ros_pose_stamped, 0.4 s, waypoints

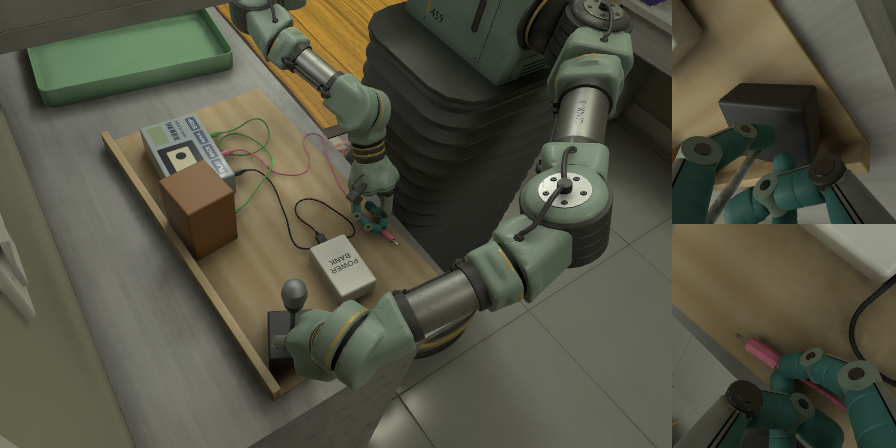R 325 163 804, -4 44 -90, 7 -90 -44, 11, tips 0 28 102, 7 1 143, -6 2 142. L 592 319 850, -3 -44 -90, 6 90 -44, 24, tips 0 -29 102, 13 -8 147, -14 -7 146. Base. Camera 786 586 1578, -39 -48 -79, -84 53 10
right_pose: {position: {x: 0.3246, y: 0.1628, z: 0.8037}, orientation: {x: -0.974, y: -0.038, z: 0.010, w: 0.225}}
right_gripper: {position: 0.0115}
right_thumb: {thumb_x: 0.0000, thumb_y: 0.0281, thumb_z: 0.1024}
right_index: {index_x: 0.0071, index_y: 0.0007, index_z: 0.1425}
right_middle: {middle_x: -0.0057, middle_y: 0.0016, middle_z: 0.1423}
left_pose: {position: {x: 0.5920, y: 0.3193, z: 0.8500}, orientation: {x: -0.033, y: -0.974, z: 0.226, w: 0.010}}
left_gripper: {position: 0.0236}
left_thumb: {thumb_x: 0.0000, thumb_y: -0.0286, thumb_z: 0.1025}
left_index: {index_x: 0.0134, index_y: -0.0075, index_z: 0.1466}
left_middle: {middle_x: -0.0137, middle_y: -0.0073, middle_z: 0.1462}
base: {forward: 0.0000, left: 0.0000, turn_left: 0.000}

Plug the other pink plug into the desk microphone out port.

right_pose: {position: {x: 0.3303, y: 0.1607, z: 0.8361}, orientation: {x: -0.974, y: -0.030, z: 0.008, w: 0.225}}
right_gripper: {position: 0.0098}
right_thumb: {thumb_x: 0.0000, thumb_y: 0.0282, thumb_z: 0.1023}
right_index: {index_x: -0.0050, index_y: 0.0003, index_z: 0.1359}
right_middle: {middle_x: 0.0052, middle_y: 0.0005, middle_z: 0.1361}
left_pose: {position: {x: 0.5919, y: 0.3193, z: 0.8500}, orientation: {x: -0.033, y: -0.974, z: 0.226, w: 0.010}}
left_gripper: {position: 0.0237}
left_thumb: {thumb_x: 0.0000, thumb_y: -0.0282, thumb_z: 0.1018}
left_index: {index_x: 0.0138, index_y: -0.0073, index_z: 0.1464}
left_middle: {middle_x: -0.0136, middle_y: -0.0073, middle_z: 0.1462}
